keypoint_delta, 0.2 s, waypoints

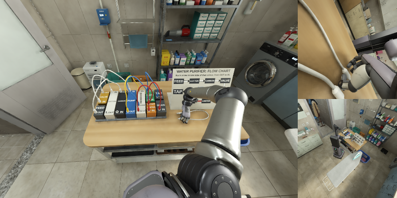R 234 623 364, -26 97 -3, 1 -3 -100, 13, tips 14 21 91, 14 58 92, 5 37 62, -8 34 55. Base. Head -28 48. Camera 1384, 0 74 67, 100 0 0

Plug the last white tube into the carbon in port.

R500501501500501505500500496t500499500i500499500m500500500r500500500 B500500500 E501500
